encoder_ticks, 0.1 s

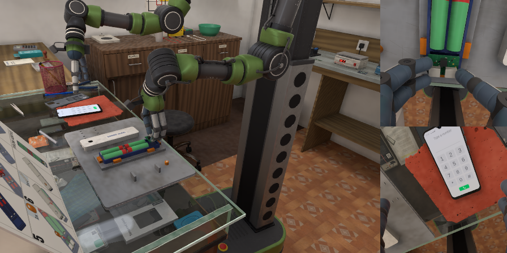R joints 1 30 71 39 -87 108, 671 -162 134, 3 1 -100, -29 -96 -2, 126, tips 0 -75 146, 12 74 147, -12 74 147. L joints 2 6 92 40 -93 100, 513 165 59, -1 0 -100, 14 -99 0, 27, tips 0 22 145, 12 -21 146, -12 -22 147. Torso joints 838. Base. Camera 762 871 488, -41 -78 -47, -89 45 5
2061,2384,2855,2492,1062,3274,126,0,-75,146,12,74,147,-12,74,147,2068,2118,3098,2499,994,3189,27,0,22,145,12,-21,146,-12,-22,147,838,0,0,2048

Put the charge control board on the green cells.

2061,2384,2853,2492,1063,3274,126,0,-75,146,12,74,147,-12,74,147,2068,2117,3095,2498,998,3184,12,0,16,144,12,-16,145,-12,-17,145,838,0,0,2048
